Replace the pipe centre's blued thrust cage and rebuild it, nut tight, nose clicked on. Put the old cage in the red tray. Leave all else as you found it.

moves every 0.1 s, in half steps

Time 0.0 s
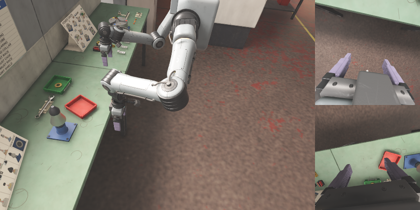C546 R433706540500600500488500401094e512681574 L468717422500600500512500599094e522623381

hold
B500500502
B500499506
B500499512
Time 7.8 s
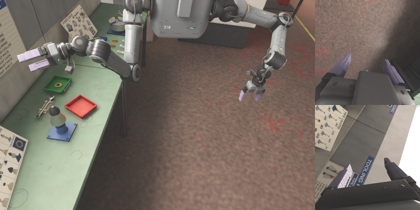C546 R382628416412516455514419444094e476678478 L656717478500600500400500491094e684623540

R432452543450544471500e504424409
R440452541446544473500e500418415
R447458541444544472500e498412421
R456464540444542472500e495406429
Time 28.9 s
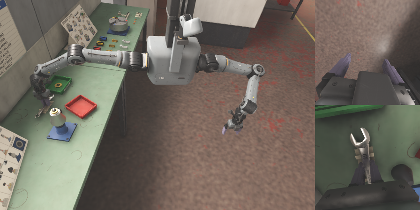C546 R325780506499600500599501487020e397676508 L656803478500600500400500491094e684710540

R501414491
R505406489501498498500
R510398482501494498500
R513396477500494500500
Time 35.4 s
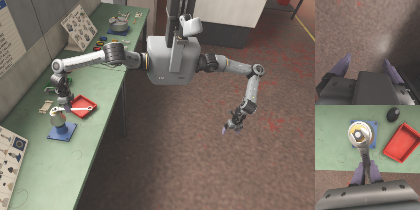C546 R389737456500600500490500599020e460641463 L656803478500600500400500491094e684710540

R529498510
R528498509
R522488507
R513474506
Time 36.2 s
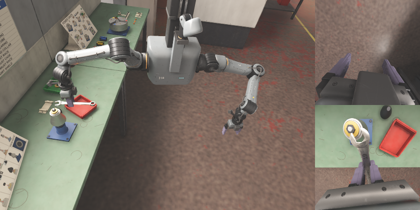C546 R391729461500600500498500600020e464636467 L656803477500600500400500491094e684710540

R417496554500542500500
R414498558500544500500
R414500558500544500500
R413500559502544501500
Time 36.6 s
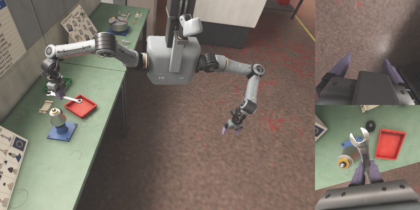C546 R372728474501600500531500595020e446635474 L656803478500600500400500491094e684710540

R414498558502544501500
R414498558500544500500
R416502556499542502500
R418508556501542503500
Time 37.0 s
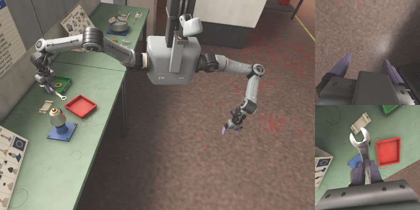C546 R353728487501600500560500580020e429637487 L656803478500600500400500491094e684710540

R426518548502544501500
R433528544500544500500
R442542538499544502500
R450554534499544502500
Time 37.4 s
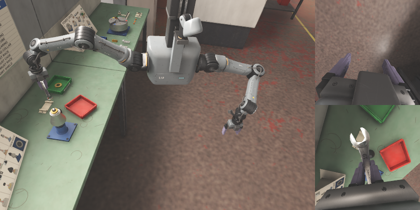C546 R338735497500600500584500555020e416644499 L656803478500600500400500491094e684710540

R458566527500542500500
R465578522502542501500
R471590517501544503500
R478596514499544502500
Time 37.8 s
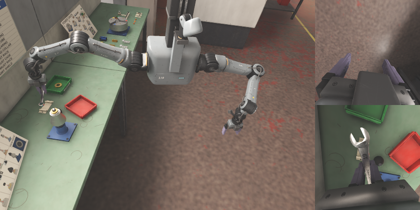C546 R330752502501600500597499524020e406655504 L656803478500600500400500491094e684710540

R479598512499542502500
R479596512499540502500e469568510
R482582512502536501500
R487562508502528501500
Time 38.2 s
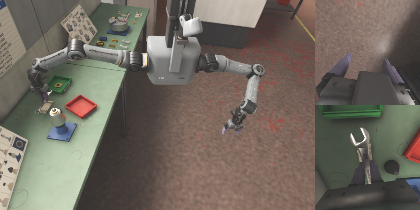C546 R326773506501600500600499493020e399669507 L656803478500600500400500491094e684710540

R492532502499514502500
hold
R498498499
R500498500500500500500
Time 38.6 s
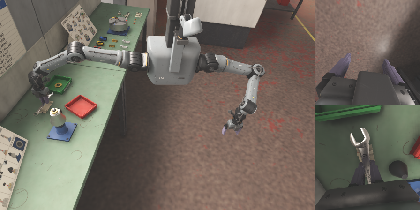C546 R325777506500600500599500487020e398672508 L656803478500600500400500491094e684710540

R500502500
R499514502
R499526502
R500526500
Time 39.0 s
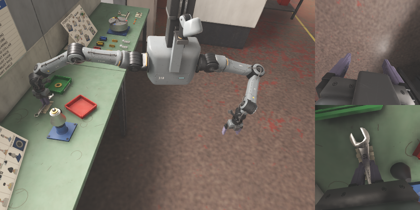C546 R325781506500600500599500487020e397674509 L656803478500600500400500491094e684710540

R500520500
R500516500
R500514500500500500517
R500508500
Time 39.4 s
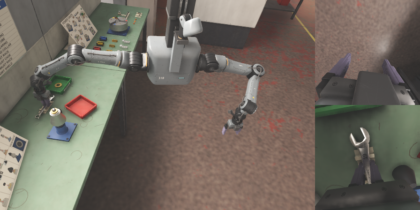C546 R325785506500600500599500487020e397677509 L656803478500600500400500491094e684710540

hold
hold
hold
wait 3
R500496500 L500496500
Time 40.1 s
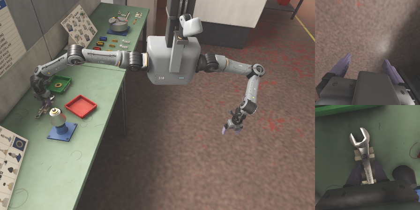C546 R325785506500600500599500487037e397677509 L656803478500600500400500491094e684710540

R498484499e501486496 L500482500e500482500
R498466499e499468497 L500466500e500466500
R500454500e501454498 L501454498e500454500
R502448501e501450498 L500450500e501448498
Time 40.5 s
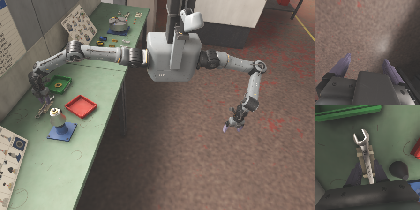C546 R325778506500600500599500487037e397671508 L656796477500600500400500491094e684703540

R500448500e501450498 L500448500e501446498
R498452499e500454500 L500452500e500452500
R500462500e499460502 L500462500e499462502
R499476502e499472502 L499476502e498478503
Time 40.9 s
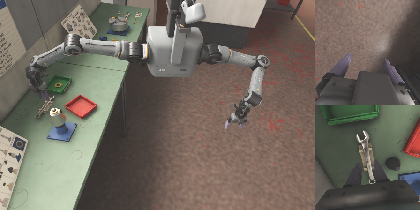C546 R325767506500600500599500487037e397661508 L656785477500600500400500491094e685692540

Le499492502
hold
hold
R501498498
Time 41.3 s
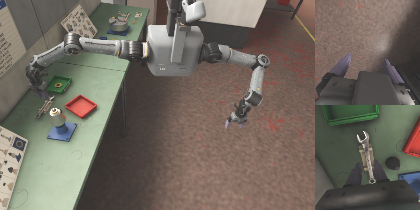C546 R325766506500600500599500487037e397660509 L656785478500600500400500491094e684691540

hold
R503490495500500500497
R513468485
R522444471
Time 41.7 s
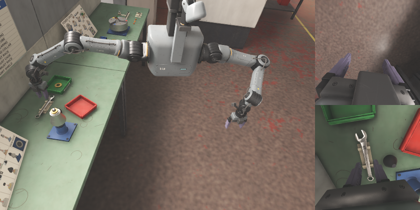C546 R327762504500600500599500487037e398656507 L656785478500600500400500491094e684691540

R529426462
R533416459500502500500
R535414459
R538420456
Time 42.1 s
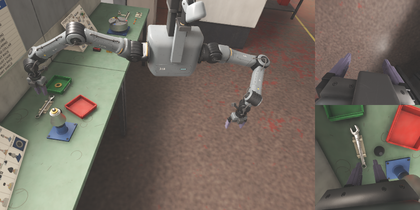C546 R334744495499600500599501486034e406640501 L656785478500600500400500491094e684691540

R540426452
R543436447
R547446442
R550458437501502498500
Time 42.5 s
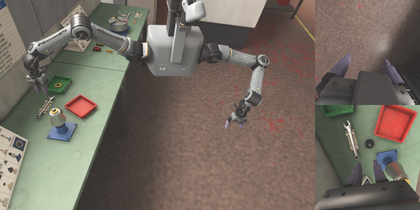C546 R344730483499600500599501486034e416627495 L656785478500600500400500491094e684691540

R554468435
R557478430
R561488425
R563494422
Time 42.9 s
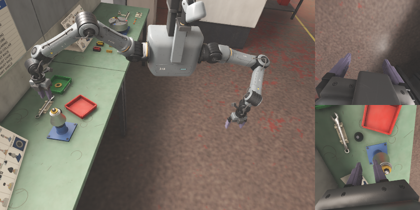C546 R357726467500600500599500485034e426621489 L656785478500600500400500491094e684691540

R563496422
R557502430
R542512449
R525516471
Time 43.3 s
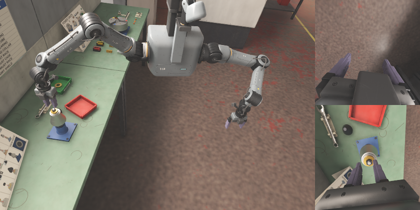C546 R368728453500600500599500485034e433619483 L656785478500600500400500491094e684691540

hold
R502502497
hold
hold
R499508502
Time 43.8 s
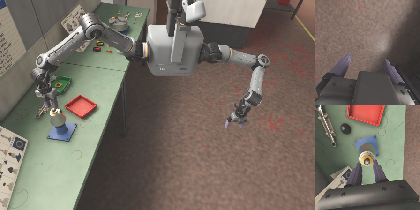C546 R369728452500600500599500485034e433619482 L656785478500600500400500491094e684691540

R497518501
R497522501
R500520500
R500520500
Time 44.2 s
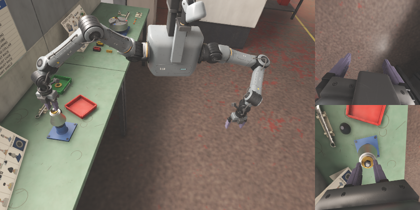C546 R368732453500600500599500485034e432621481 L656785478500600500400500491094e684691540

R500520500
hold
R500502500
R500500500500502500467
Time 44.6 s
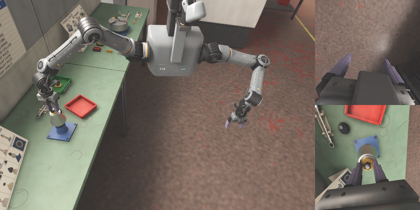C546 R368735453500600500599500485034e431623480 L656785478500600500400500491094e684691540

hold
R500500500500500500500
hold
hold
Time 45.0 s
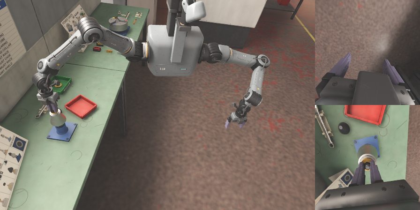C546 R368735453500600500599500484019e431623480 L656785478500600500400500491094e684691540

hold
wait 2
R500498500500452500500
R500498500500402500500
R500498500500386500500
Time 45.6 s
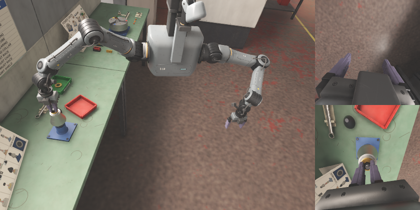C546 R368735453500600500598500521018e432624477 L656785478500600500400500491094e684691540

R500498500500386500500
R500498500500386500500
R500498500500386500500
R500498500500386500500
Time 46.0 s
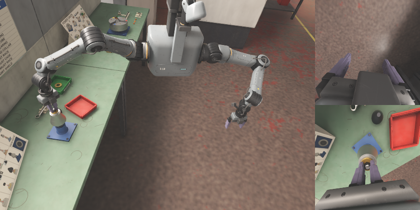C546 R368735452500600500547500588018e436629470 L656785478500600500400500491094e684691540

R500498500500386500500
R500498500500386500500
R500498500500386500500
R500498500500386500500
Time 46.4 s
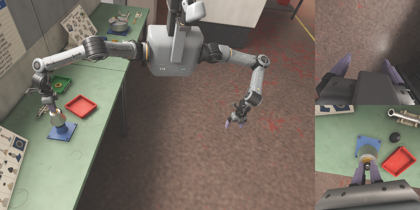C546 R368735452500600500463500593018e438636463 L656785478500600500400500491094e684691540

R499498502500386500500
R499498502500386500500
R500498500500386500500
R500498500500386500500e502516489
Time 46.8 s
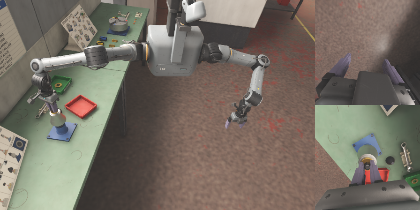C546 R368735452500600500409500541018e439644458 L656785478500600500400500491094e684691540

R500498500500386500500e500498500
R499498502500388500500e500500500
R499498502500388500500e500500500
R500498500500386500500e501494503
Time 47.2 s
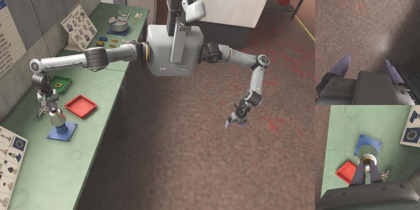C546 R368735452500600500415500448018e439644458 L656785478500600500400500491094e684691540

R500498500500386500500e501496503
R500498500500386500500e500500500
R499498502500386500500e500500500
R499498502500386500500e501502498
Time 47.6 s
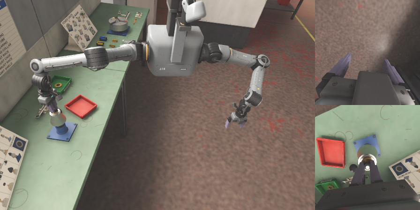C546 R368735452500600500485500401018e439644458 L656785478500600500400500491094e684691540

R500498500500392500510e499498502
R500498500500432500509
hold
hold
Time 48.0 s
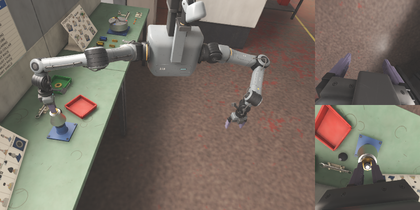C546 R368735453500600500536500407028e440644458 L656785478500600500400500491094e684691540

R500500500500508500500
R500500500500548500500
R500500500500592500500e495470518
R500500500500612500500
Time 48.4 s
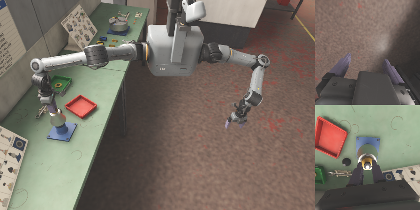C546 R368735453500600500501500400027e439641460 L656785478500600500400500491094e684691540

R500500500500614500500
R500500500500614500500e493466524
R500500500500614500500
R500500500500614500500
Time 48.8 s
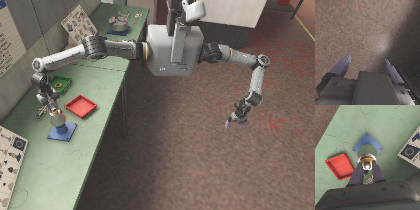C546 R368735453500600500424500435027e437634465 L656785478500600500400500491094e684691540

R500500500500614500500e491468530
R500500500502614501500
R500500500502614501500
R500500500499614502500
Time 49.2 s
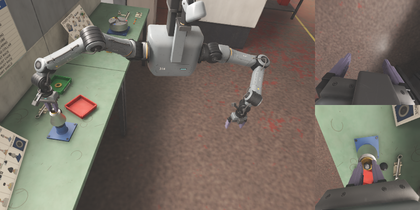C546 R368735453500600500401500517027e435628471 L656785478500600500400500491094e684691540

R500500500499614502500e487474537
R500500500500614500500
R500498500500612500500
R500500500502612501500
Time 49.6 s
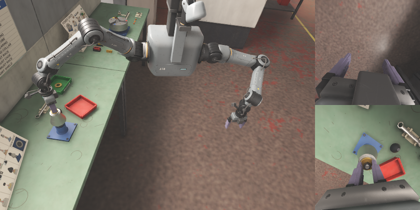C546 R368735453500600500449500586027e431623479 L656785478500600500400500491094e684691540

R500500500502614501500e480488537
R500500500500614500500
R500500500500614500500
R501500498500614500500e489496517
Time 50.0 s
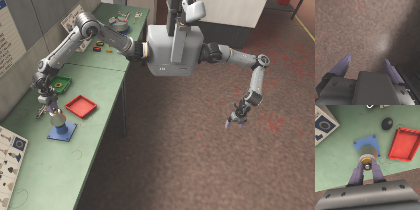C546 R368735453500600500534500594027e427621488 L656785478500600500400500491094e684691540

R501500498500614500500e498500503
R500500500500612500500e501500498
R500500500500614500500e501500498
R498500499500614500500e500500500
